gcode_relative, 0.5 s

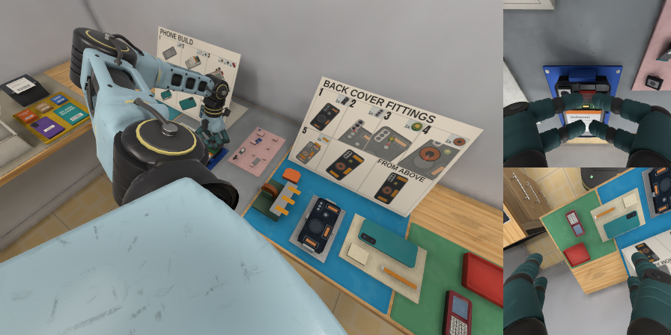R 544 -164 332, 0 0 -100, 0 100 0, 112, tips 19 -66 131, 19 66 131, -19 66 131, -19 -66 131. L 232 572 38, -27 -12 -96, 40 -91 0, 9, tips 19 13 109, 19 -12 109, -19 -9 108, -19 10 108. Base. Head 58 55. Camera 91 63 624, 30 48 -82, 85 -53 0

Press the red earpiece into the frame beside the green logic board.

T2 G91 G1 X-0.9 Y0.2 Z-11.8 A0.0 B0.0 C0.0 S0.0
